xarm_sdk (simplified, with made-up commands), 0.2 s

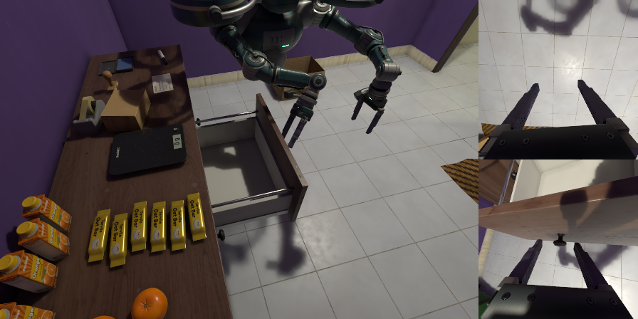R 435 -54 702, 39 -53 -76, -90 -5 -43, 65. L 396 292 673, 2 -3 -100, -99 -13 -1, 80. Camera 993 -359 1343, -62 14 -77, 24 97 -2
right.set_servo_cartesian([435.2, -54.2, 701.7, -150.3, -29.5, -102.7])
right.set_gripper_position(692)
left.set_servo_cartesian([396.4, 292.4, 672.6, -179.2, -1.6, -82.6])
left.set_gripper_position(850)

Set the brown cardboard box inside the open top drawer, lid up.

right.set_servo_cartesian([444.0, -48.8, 722.1, -152.4, -26.5, -98.7])
right.set_gripper_position(267)
left.set_servo_cartesian([397.8, 277.6, 679.5, -177.9, -8.0, -83.7])
